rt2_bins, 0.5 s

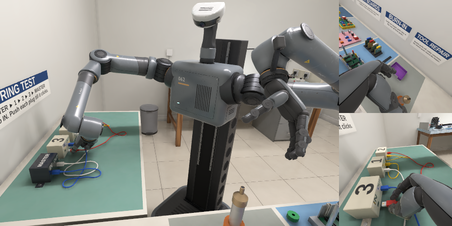R 509 -320 33, 42 -47 -78, -85 -51 -15, 1, tips 17 33 124, 24 57 125, 6 45 64, -14 43 57. L 392 374 321, 78 -12 -62, 18 -90 40, 96, tips 17 13 122, 29 -106 123, 6 -107 125, -18 -107 121. Base. Camera 828 446 506, -72 -59 -36, -65 76 5

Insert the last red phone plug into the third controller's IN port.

0 131 124 128 133 126 121 255 128 127 128 128 128 128 128 127 131 128 127 130 128 128 128 128 128 128 0 128 128 128 128 128 128 128 128 128 128 128 128 128 128 128
